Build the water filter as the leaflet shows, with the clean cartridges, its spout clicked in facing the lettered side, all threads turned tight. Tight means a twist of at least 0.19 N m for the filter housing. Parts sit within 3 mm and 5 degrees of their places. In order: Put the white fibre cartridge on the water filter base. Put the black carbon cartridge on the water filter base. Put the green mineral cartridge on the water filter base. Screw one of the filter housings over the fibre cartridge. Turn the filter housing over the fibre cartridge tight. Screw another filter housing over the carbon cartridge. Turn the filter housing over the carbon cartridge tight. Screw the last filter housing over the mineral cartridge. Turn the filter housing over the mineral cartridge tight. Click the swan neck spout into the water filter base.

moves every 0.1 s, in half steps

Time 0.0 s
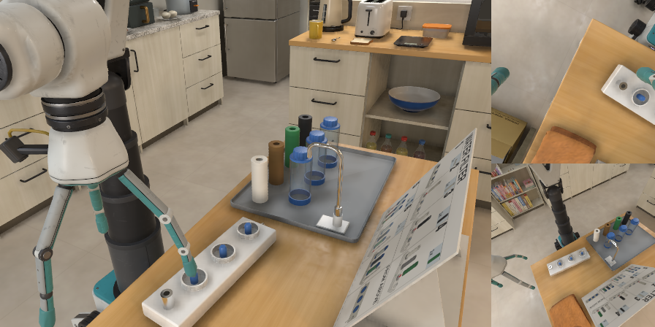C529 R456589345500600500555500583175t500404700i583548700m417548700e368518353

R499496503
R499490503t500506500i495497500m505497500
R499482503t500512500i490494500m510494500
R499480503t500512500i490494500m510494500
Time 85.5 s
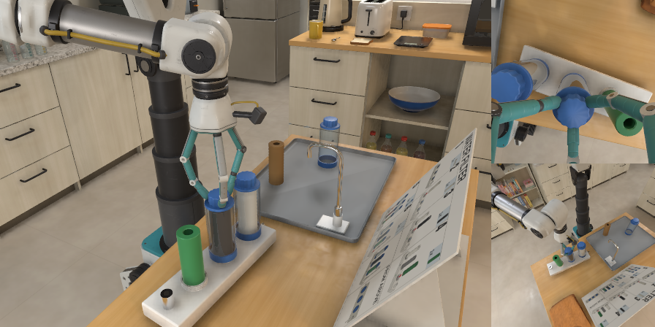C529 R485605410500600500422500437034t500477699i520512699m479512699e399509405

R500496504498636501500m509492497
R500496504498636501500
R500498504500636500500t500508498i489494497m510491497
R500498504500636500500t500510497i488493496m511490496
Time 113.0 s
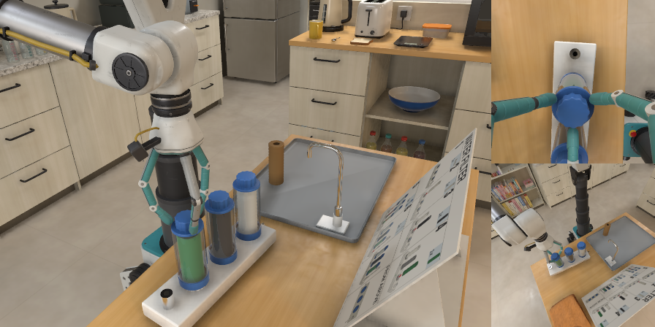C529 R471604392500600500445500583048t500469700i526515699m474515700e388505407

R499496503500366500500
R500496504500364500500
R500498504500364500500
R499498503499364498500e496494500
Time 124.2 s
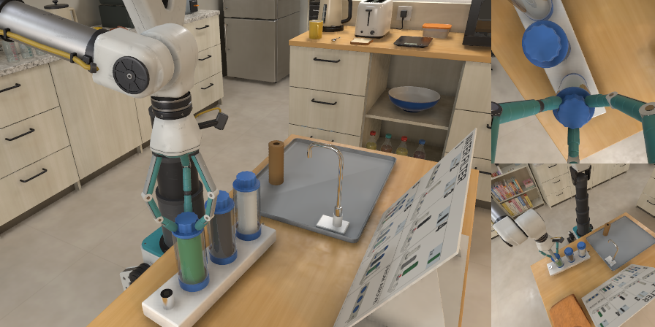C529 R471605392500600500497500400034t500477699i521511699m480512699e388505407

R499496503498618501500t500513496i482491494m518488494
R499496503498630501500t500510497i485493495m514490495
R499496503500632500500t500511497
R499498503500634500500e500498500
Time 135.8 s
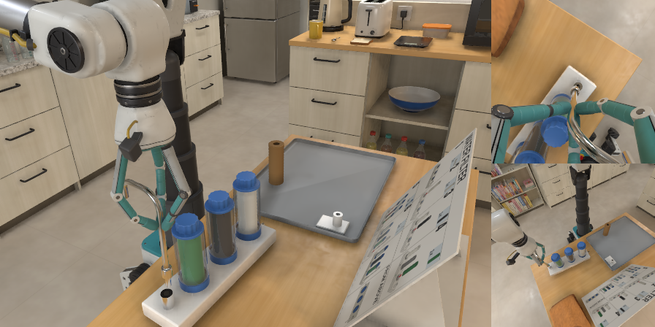C529 R464594376500600500413500549004t500491698i507505696m494505696e383502409

R498498504
hold
hold
R496502505500502500500
R492506507
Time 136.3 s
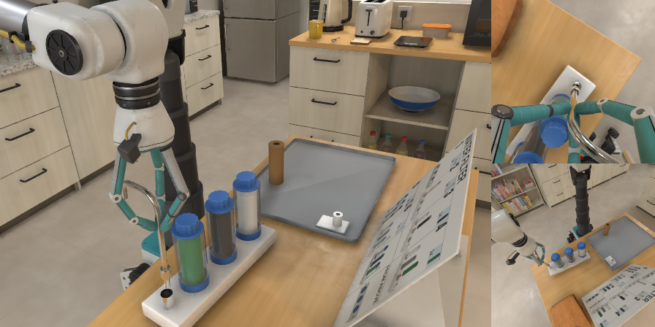C529 R464595376500600500413499549004t500491698i507505696m494505696e383502409

R491510508500504500500
R494512506
R496508505
hold
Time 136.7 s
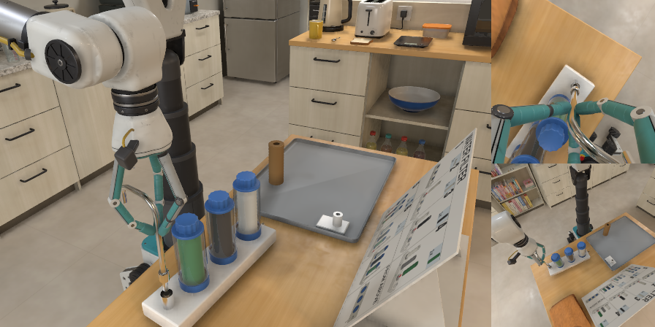C529 R463597376500600500414499550004t500491698i507505696m494505696e383503409

R499498503
hold
R499496503
hold
hold
hold
R500494504
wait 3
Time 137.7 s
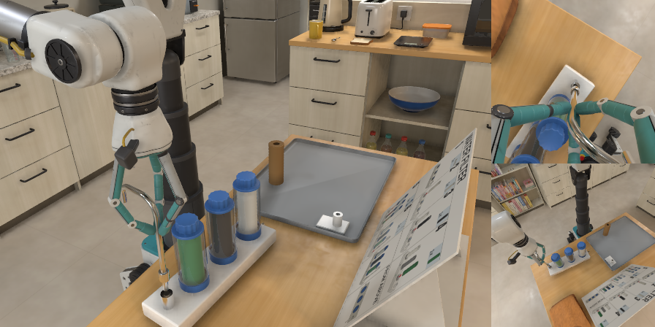C529 R463597376500600500414499550004t500491698i507505696m494505696e382503409

R499506503
R498516501
R499524503
R498524504499502498500
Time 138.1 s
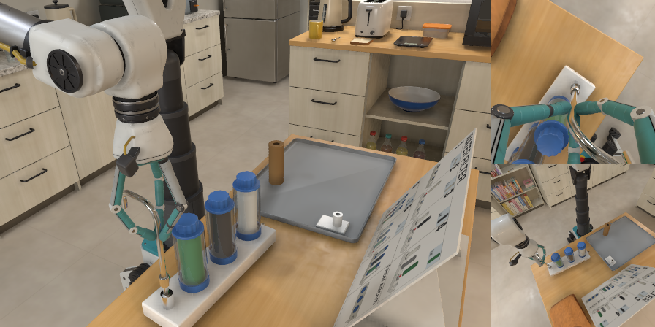C529 R463600376500600501414499550004t500491698i507505696m494505696e383503409

R498516504
R498506504
hold
hold
hold
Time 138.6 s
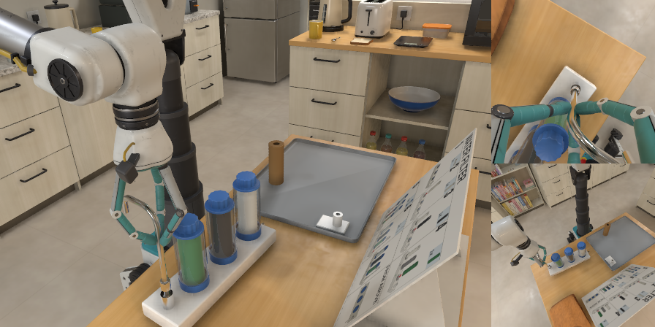C529 R462602376500600500414500551004t500491698i507505696m494505696e383504409

R495502508
R491506512
R489512513
R493516511
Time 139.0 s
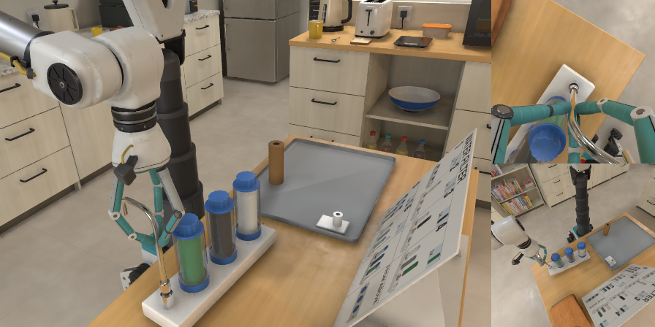C529 R461604377500600500414500551004t500491698i507505696m494505696e382504409

R495518508
R499520505
R499518503
R498524504
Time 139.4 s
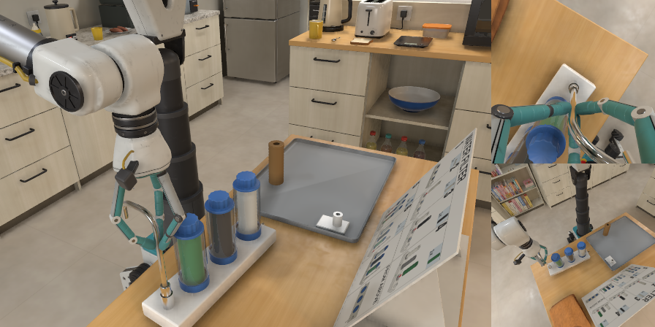C529 R461606378501600500414501551004t500491698i507505695m495505695e382504409

hold
hold
hold
hold
R498510501
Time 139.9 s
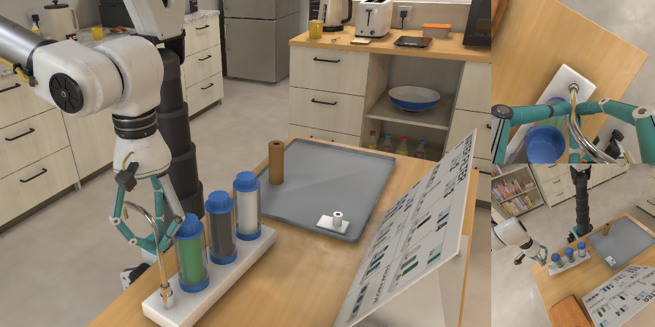C529 R461607378501600500414501551004t500492697i507506695m495505694e382505409

R498504501
R498498501
R499494503
R499494503
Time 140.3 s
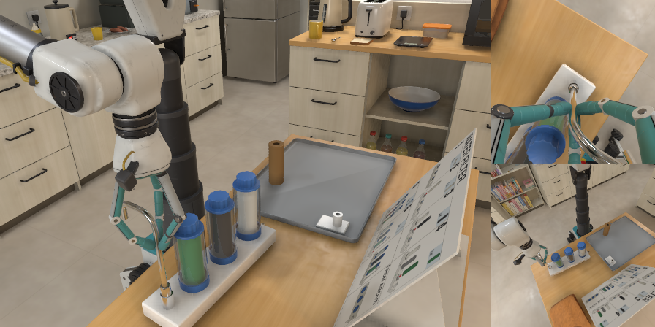C529 R461606378500600500414500551004t500492697i507506695m495505695e382505409

R499492503
hold
hold
Rt500513495i486490493m514490493
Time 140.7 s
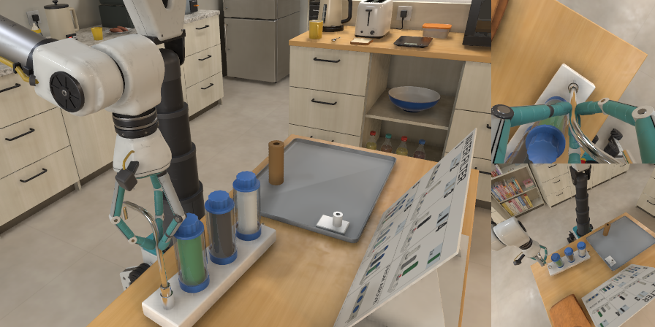C529 R461606378500600500414500551004t500492698i507506695m494505695e382505409

Rt500504498i495496498m505497498
R499494503t500499500i501500500m499500500
Rt500499500i501501500m499501500
Rt500499500i502501500m499501500
Rt500498500i502501500m499501500
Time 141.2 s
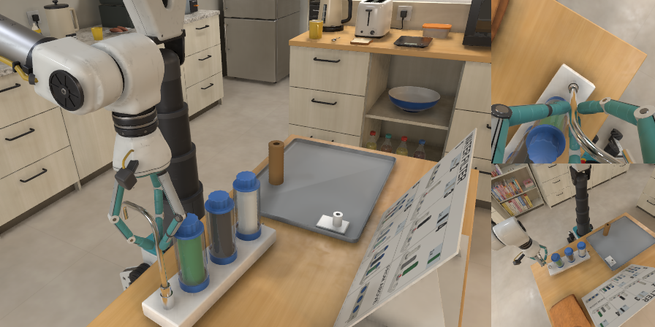C529 R461606378500600500414500551009t500489698i510507696m492507696e382504409

Rt500492500i506503500m494503500
Rt500488501i510505502m489505502
Rt500489501i509504503m489504503
Rt500494501i506502503
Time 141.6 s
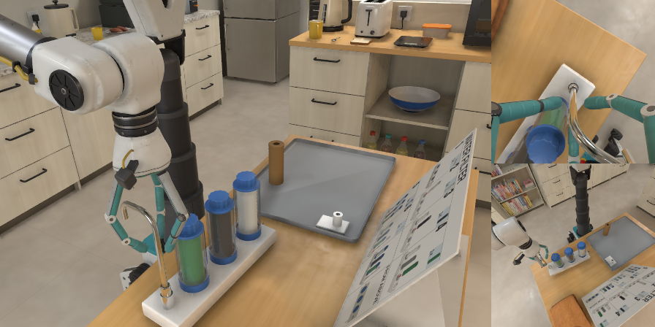C529 R461606378500600500414500551033t500477699i519512698m481512698e382504409

R499494503t500497501m497501502
R499476503i501500501m498501501
R499452503i501500500
R500424504
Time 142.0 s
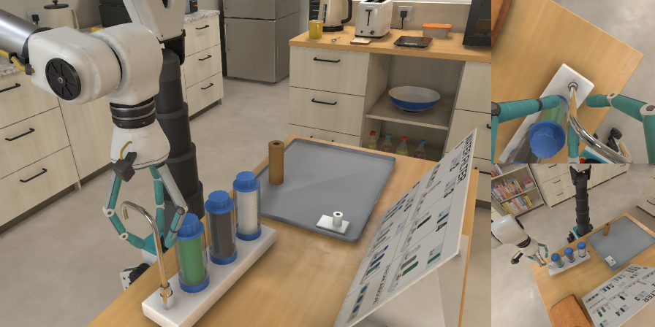C529 R461601378500600500414500551037t500475700i521512699m479513700e381504410

R500404504
R500396504
R499394503
R500408504
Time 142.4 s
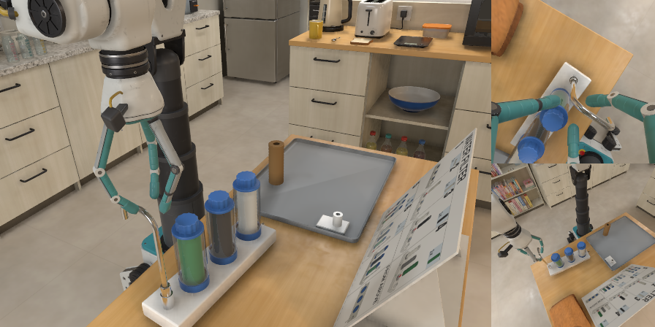C529 R461585378501600500414501551037t500475700i522512699m479513700e378501410

R499424503
R499452503
R498476504
hold
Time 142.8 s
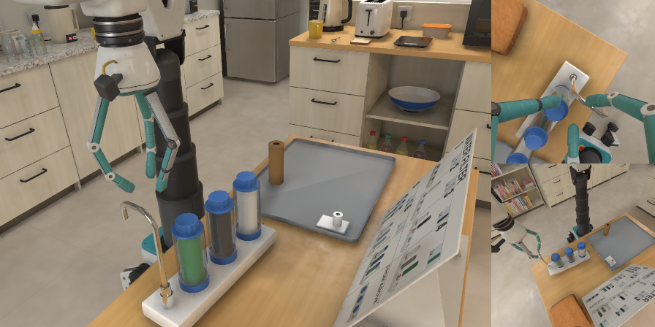C529 R461576378500600500414500551037t500475700i522512699m479513700e378499411

hold
hold
hold
hold
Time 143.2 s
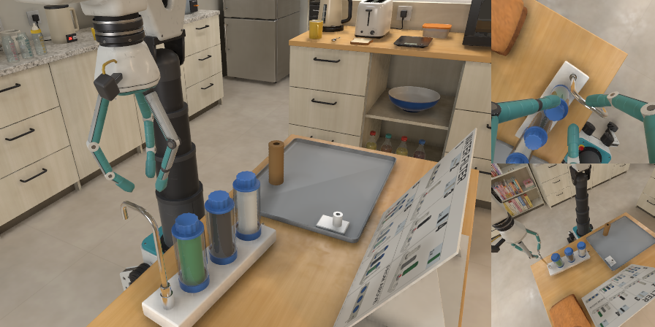C529 R461576378500600500414500551037t500475700i522512699m479513700e378499411

hold
hold
hold
hold
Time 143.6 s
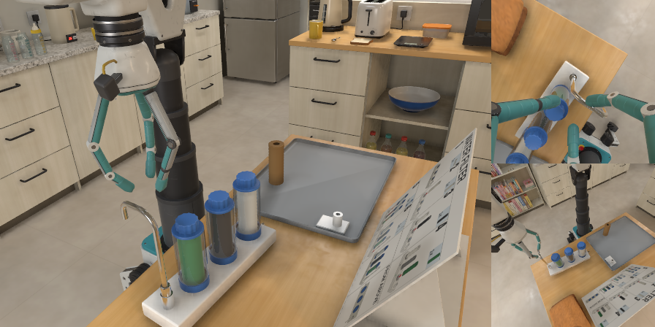C529 R461576378500600500414500551037t500475700i522512699m479513700e378499411

done
